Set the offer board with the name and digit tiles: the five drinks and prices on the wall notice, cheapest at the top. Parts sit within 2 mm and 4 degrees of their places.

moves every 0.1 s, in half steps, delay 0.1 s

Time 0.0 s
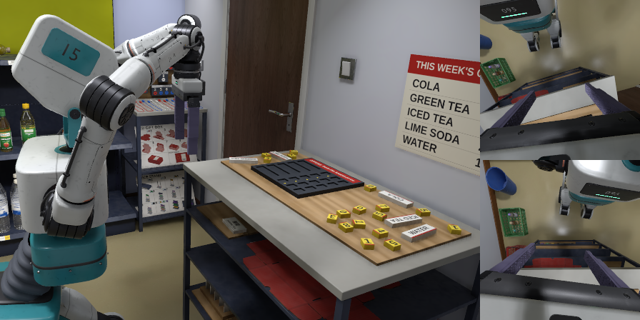C518 R470579515500600500465500593128e440541452 L462573590500600500464500593128e397541601

hold
R500496500 L500496500
R500486500e500486500 L500486500e500486500
R500474500e500472500 L500474500e499472502
R500462500e500462500 L500462500e500462500
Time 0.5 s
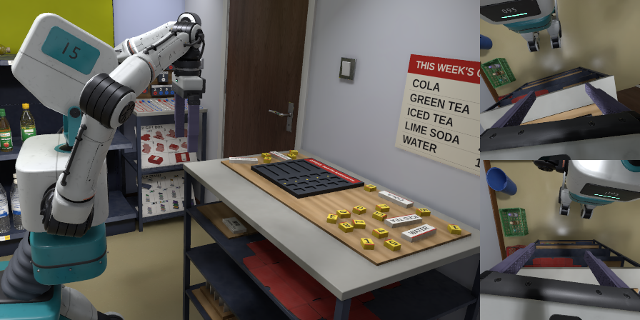C518 R470577515500600500465500593128e440540452 L462571590500600500464500593128e398541601

R500452500e501460503 L500452500e505460496
R500450500e500458504 L500450500e502456487
R500456500e499458502 L500456500e498456490
R500460500e500460500 L500460500e499458497
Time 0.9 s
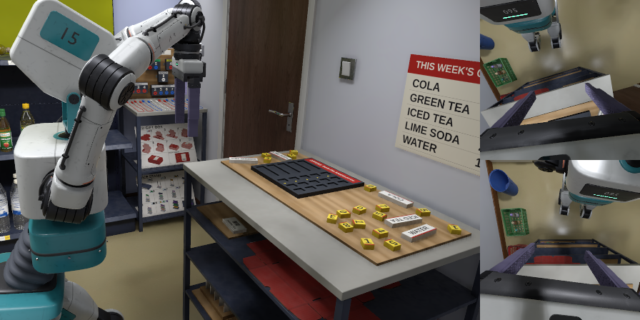C518 R470566515500600500465500593128e440529453 L462559590500600500464500593128e398529599

R500460500e500460500 L500460500e500460500
R500460500e500460500 L500460500e499460497
R500460500e500460500 L500460500e499458497
R500460500e500460500 L500460500e499460502
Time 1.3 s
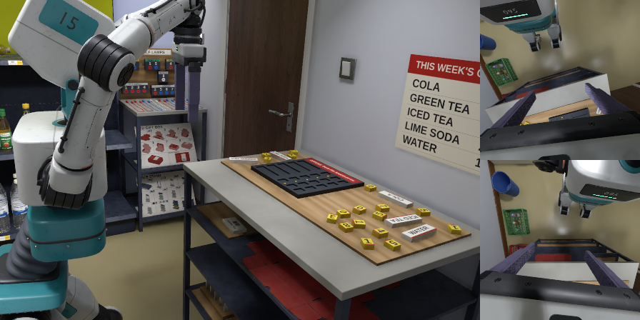C518 R470557515500600500465500593128e440520453 L462551590500600500464500593128e398520599

R500462500e501460498 L500462500e500460504
R500462500e501460498 L500462500e500460504
R500460500e500458500 L500460500e501460503
R500460500e500458500 L500458500e500460500
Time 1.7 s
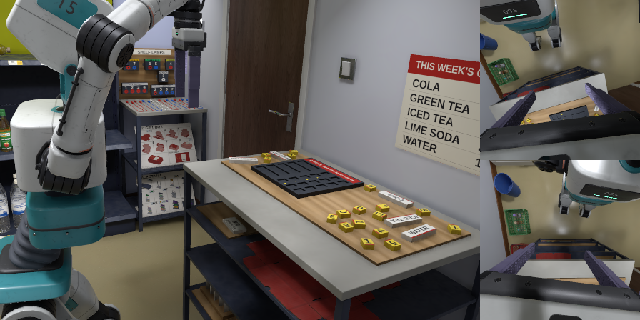C518 R470548515500600500464500593128e440511453 L462542590500600500464500593128e398512600

R500464500e499460497 L500464500e500462509
R500474500e501464494 L500476500e495464513
Re500480496 L502490501e496478507
L500496500
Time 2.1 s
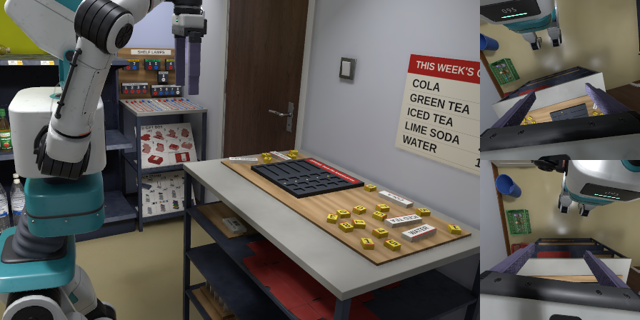C518 R470542515500600500464500593128e440505452 L462536590500600500464500593128e398505601

hold
L500498500
hold
hold
B504500495
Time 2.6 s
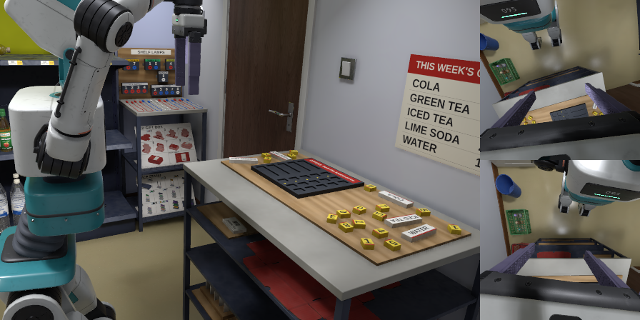C518 R470543515500600500465500593128e440504452 L462536590500600500464500593128e397505601

B512500485
B521499472
L507502499 B531499460
R504500497 B539498449
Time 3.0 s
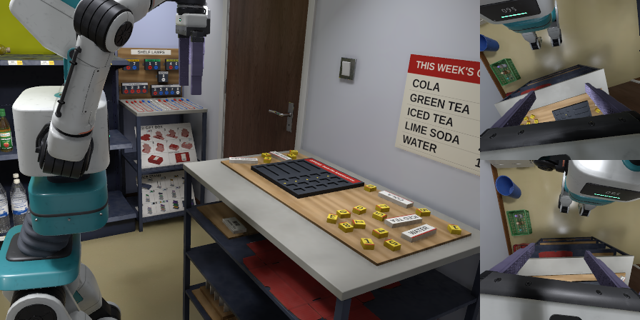C518 R475542511500600500470500595128e442504450 L472536587500600500470500595128e411505602

B546498440
B551497433
B555496428
B558496425
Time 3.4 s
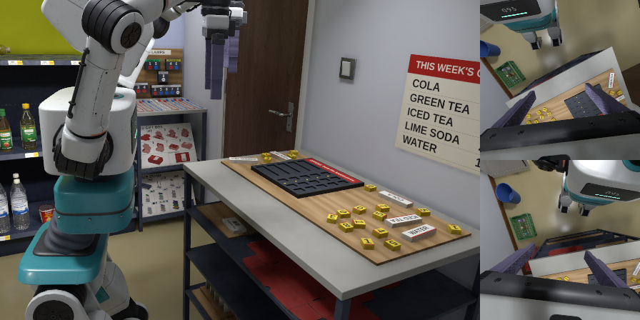C518 R489542501500600500486500599128e447504446 L499536576500600500486500599128e438505601

B558496424
L501500498 B557496425
R498500499 B554496429
B549497435
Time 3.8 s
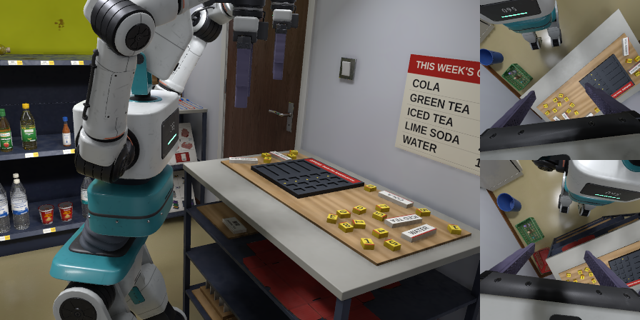C518 R508542479500600500511500599128e453504436 L537536549500600500511500599128e488505587

B543498443
B536498453
L496498503 B527499464
B518499476
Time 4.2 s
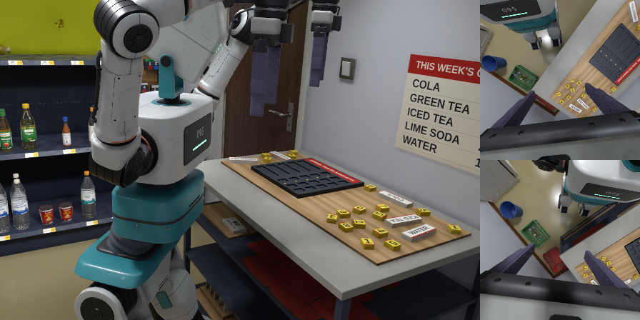C518 R516543464500600500526500597128e455504431 L555536529500600500526500597128e509505576

B509500488
R498498504 L497498505
hold
hold
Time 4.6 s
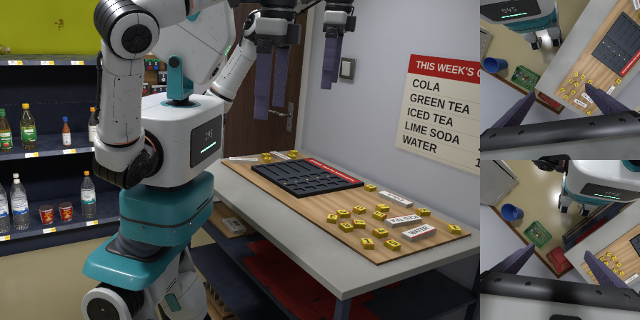C518 R518543459500600500531500595128e456504429 L560536523500600500530500595128e516505572

hold
hold
hold
hold
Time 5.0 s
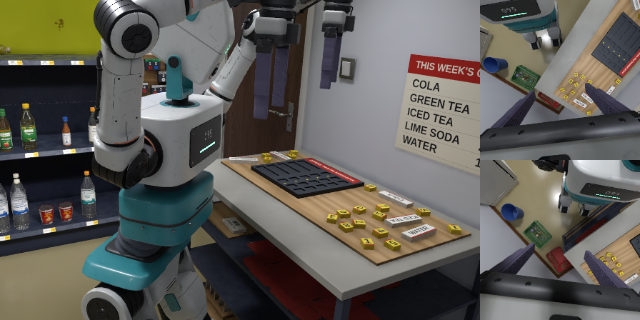C518 R518542460500600500530500595128e456504429 L559536523500600500530500595128e515505573

hold
L504502502
L508506506499498502500
L513512514497496505500
L521518520495494506500e528516525
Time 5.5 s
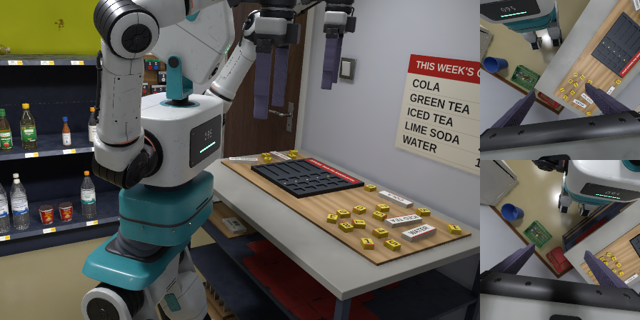C518 R518542460500600500530500595128e456504429 L560537524499600500529501596128e516505573

L528526525494492508500e536522534
L534532531493488510500e540526541
L539538538492486512500e542532546
L543546544490484511500e544538554
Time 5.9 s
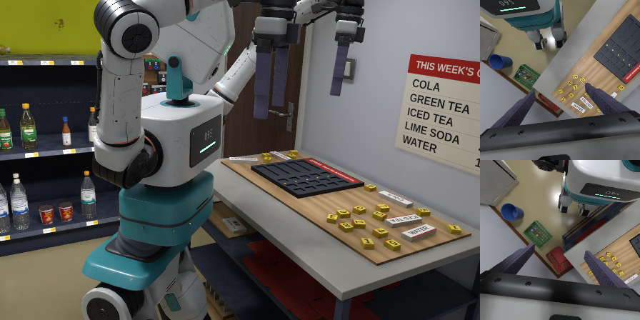C518 R518542460500600500530500595128e456504429 L568544531491599493521508598128e525511582

L546554550489482512500e546548559
L549560558489478512500e546558564
L550568566491474513500e543566569
L548576574491472513500e536572574
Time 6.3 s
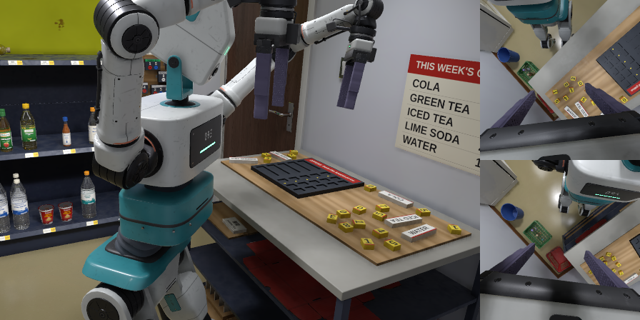C518 R518542460500600500531500595128e456504429 L577555542485598485506516598128e533520593

L546582582489468512500e527578579
L543588592491464513500e515584581
L537592600494462512500e503586582
L530596609495458511500e493586584
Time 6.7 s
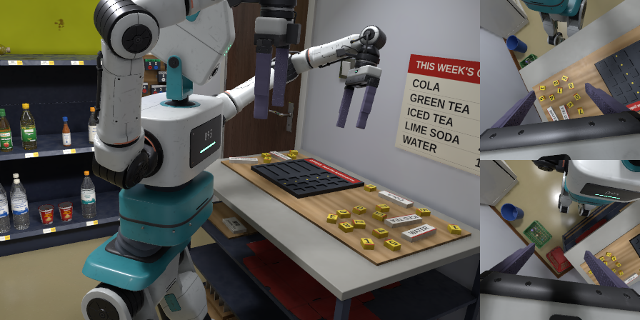C518 R518542460500600500530500595128e456504429 L588576563480594472475523594128e539541614

L521598618497454510500e477588585
L513596625500450509500e464582580
L500592632504450509500e453576575
L487588639507450508500e442568569
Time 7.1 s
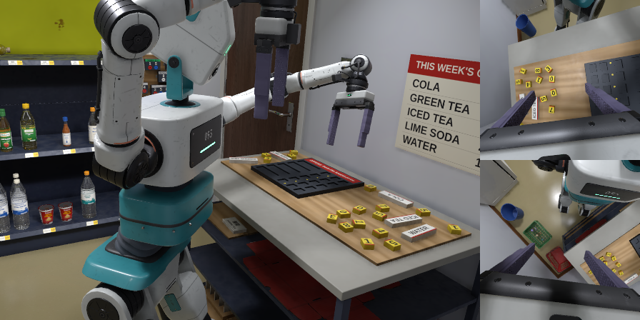C518 R518542460500600500531500595128e456504429 L591595587484592465445521581128e534556628

L477582643510448507500e433560565
L467572645514448507500e422546557
L455560645518448505500e417532552
L446550641518450505500
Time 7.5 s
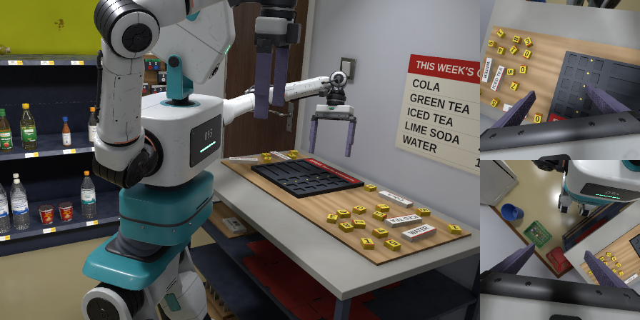C518 R518542460500600500530500595128e456504429 L585612618492594468417512555128e520568642

L440538636521454504500
Re500498500 L435526628522458505500e423508528
L433516618522460505500
L436506609521464504500
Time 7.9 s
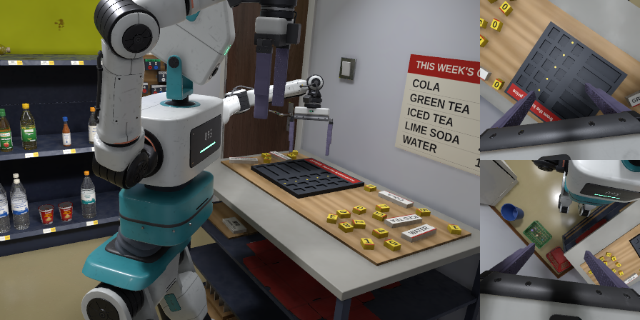C518 R518542460500600500530500595128e456504429 L570620650499599483402503521128e498573651

L439498593520470501500
Re500500500 L445494577517474502500e449488508
L452492563514478503500e460484504
L465492547513484502500
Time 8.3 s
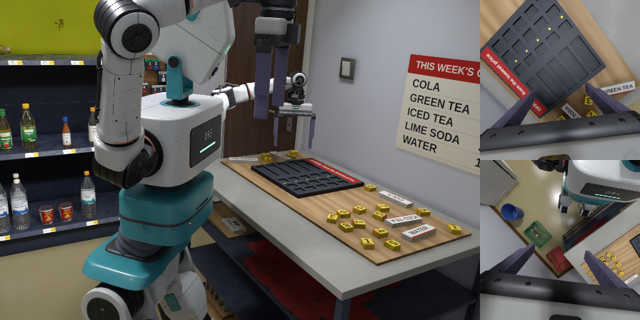C518 R518542460500600500530500595128e456504429 L559619666500600494400500502128e489572653

L477494531509490500500
L486498518506494501500
hold
L500500500
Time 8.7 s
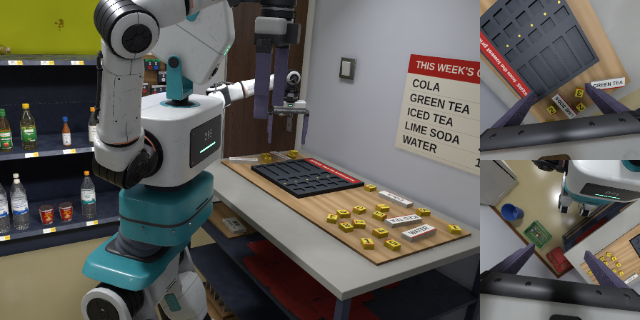C518 R518542460500600500530500595128e456504429 L554618673500600500400500495128e484570653

hold
hold
L498506517496490498460
L497514537493476496460
L493526562489462495460
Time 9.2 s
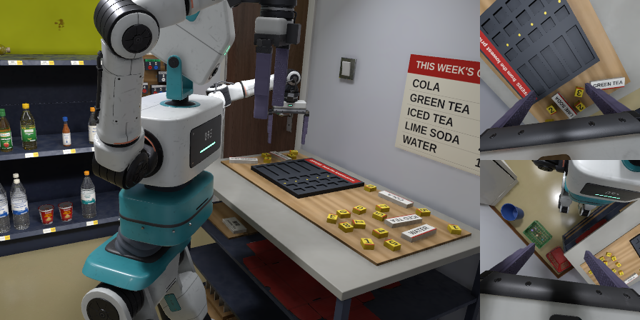C518 R518542460500600500530500595128e456504429 L554619675501600499401501490128e484570653

L493536580488452494500
L492544581487450495500
L494548573488454496460
L498548553492466498460
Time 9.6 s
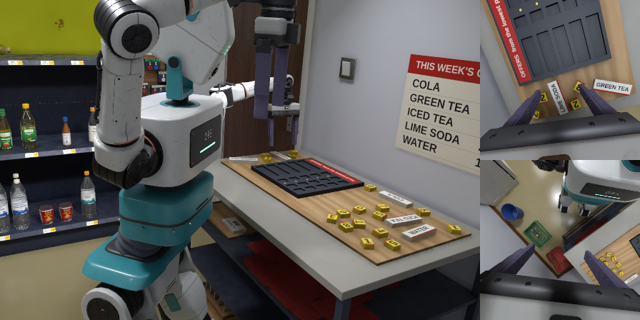C518 R518542460500600500530500595128e456504429 L552627691506599489410501457078e490571653

L499542533496480498474
L499526515
hold
hold
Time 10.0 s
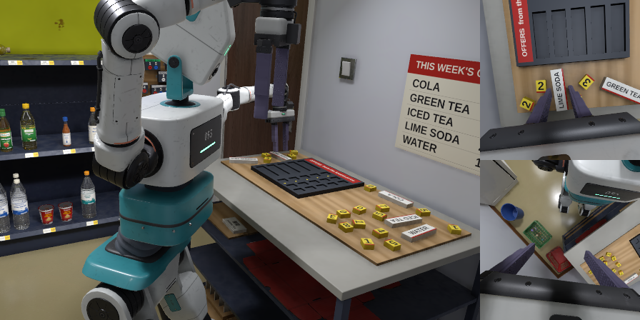C518 R518542460500600500530500595128e456504429 L552635697509599487416500445043e493572652

hold
L502512501500498500500
L503524504
L501528503
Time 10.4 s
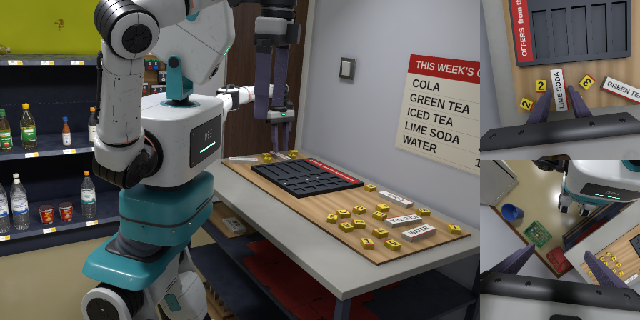C518 R518542460500600500530500595128e456504429 L552635697509599487417500445043e493572652

L500524500500500500460
L500514500500500500460
L500506500500500500460
hold
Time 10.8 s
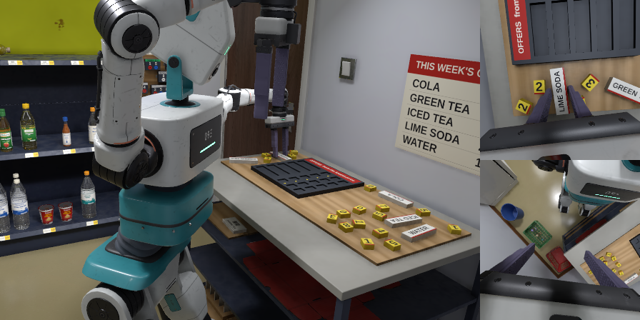C518 R518542460500600500530500595128e456504429 L552640697509599487417500444039e494572652

L501500498500500500490
L501500498499500502490
L500500500500500500490
hold
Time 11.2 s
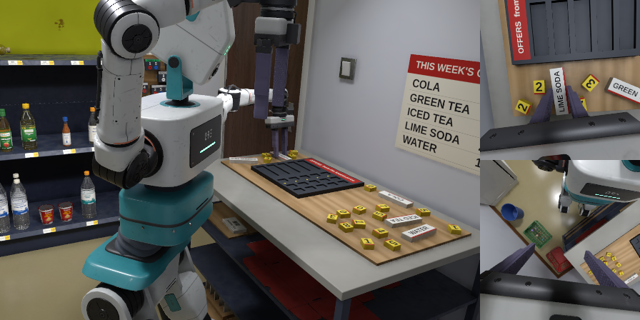C518 R518542460500600500530500595128e456504429 L552640697508599487417500444035e494572652

hold
hold
L500482500
L501462498
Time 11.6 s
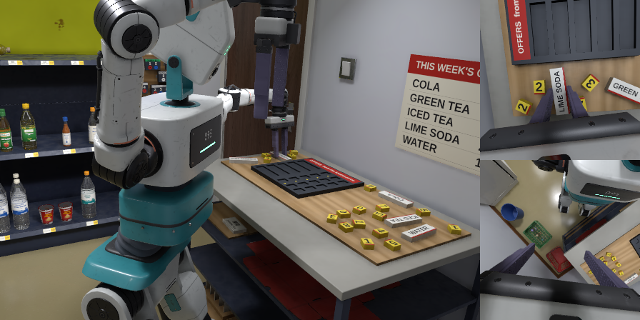C518 R518542460500600500530500595128e456504429 L552641697509599487417500444035e493572652

L506454483501502503500
L515458465
L527466442500504500500e482502504
L535476423498504499500e480506503
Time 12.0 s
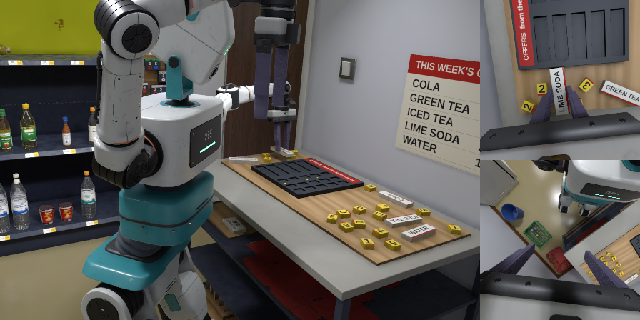C518 R518542460500600500530500595128e456504429 L554632694508599488416500445035e492571652

L544486405498506499500
L547496398498506499500
L543506407498506499500
L534512425
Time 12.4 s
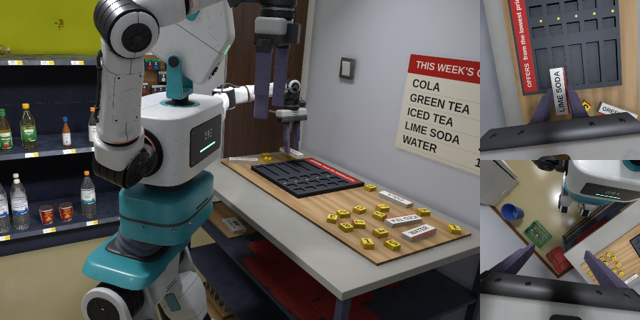C518 R518542460500600500530500595128e456504429 L564629672508599488414500449035e489571653

L524518449498502499500
L515522470
L506516488
hold
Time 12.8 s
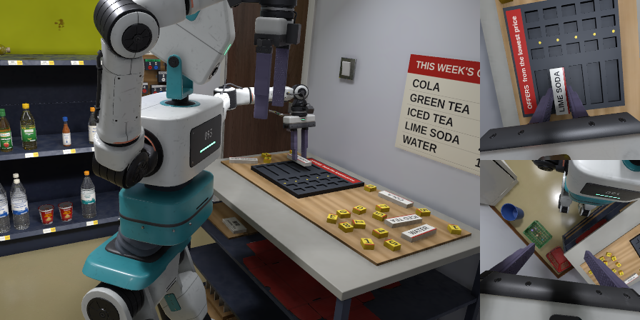C518 R518542460500600500530500595128e456504429 L568632662508599487413500450035e490571653

hold
L500498500
L500500500
L497508501
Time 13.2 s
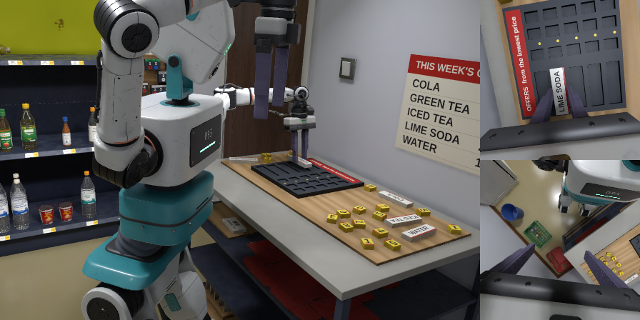C518 R518542460500600500530500595128e456504429 L568633662508599487413500450035e490571653

L496516503
L497516501
L500514500
L501514498
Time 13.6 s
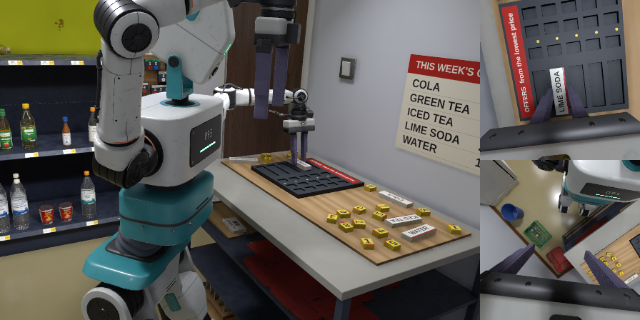C518 R518542460500600500530500595128e456504429 L568636662508599487413500450035e490571653

L501512498
L500508500
hold
hold
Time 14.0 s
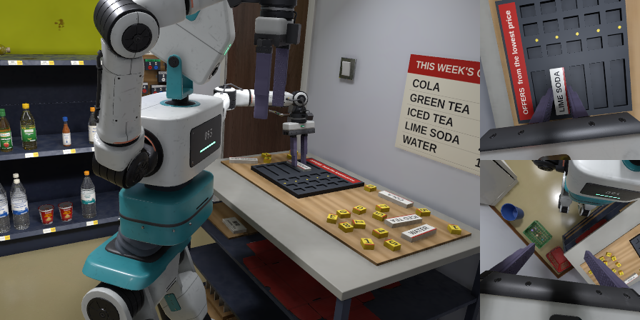C518 R518542460500600500530500595128e456504429 L568638662508599487413500450035e490571653

L500500500499500502510
L500500500500500500505
hold
hold
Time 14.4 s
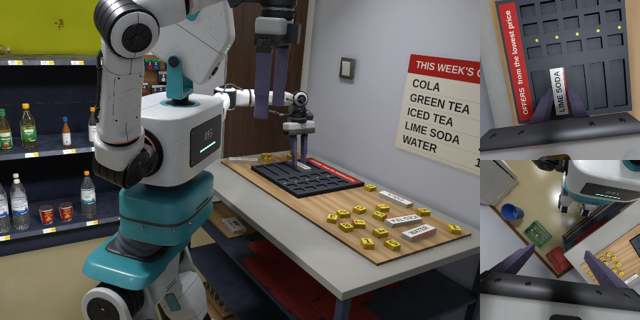C518 R518542460500600500530500595128e456504429 L568638662508599487413500450035e490571653

hold
hold
hold
hold
hold
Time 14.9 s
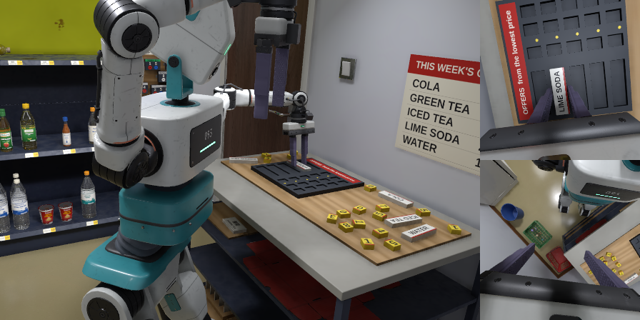C518 R518542460500600500530500595128e456504429 L568638662508599487413500450040e490571653

hold
L500484500
L500470504502502501505
L500464518506506501500
L501466538511510501500
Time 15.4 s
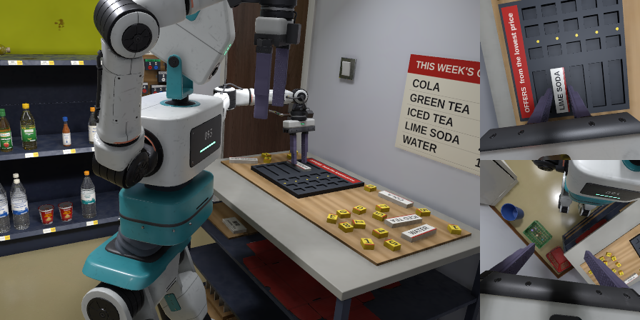C518 R518542460500600500530500595128e456504429 L568635663508599487413500451040e490571653

L500474570521516502500
L501482595529524504500e526506497
L501490613533530506500
L504494625537532507500
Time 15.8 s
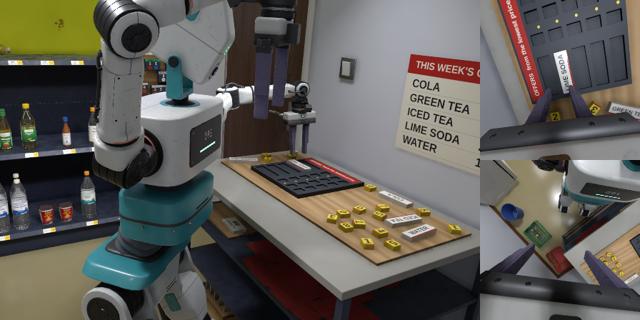C518 R518542460500600500530500595128e456504429 L568629676505600501408505462045e494571652

L504496630539532511500
L504498628538532513500
L504506612535528511500
L503516591529522510500
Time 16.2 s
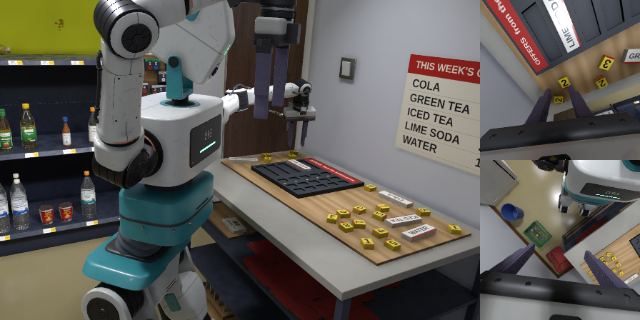C518 R518542460500600500530500595128e456504429 L569628703501597525401505487045e503572650

L503524564521514508500
L502530539513508505500
L502520519508504502500
hold
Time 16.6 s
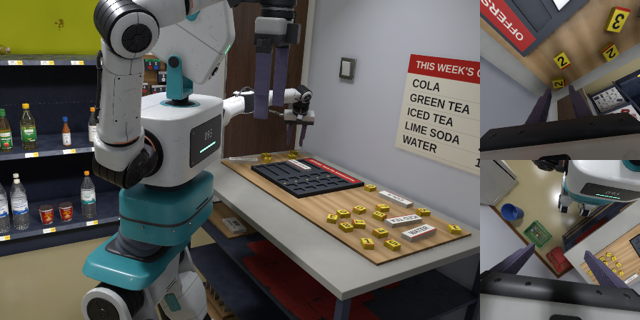C518 R518542460500600500530500595128e456504429 L569633718499592539400500499045e508573648

hold
hold
L501514498
L501526498
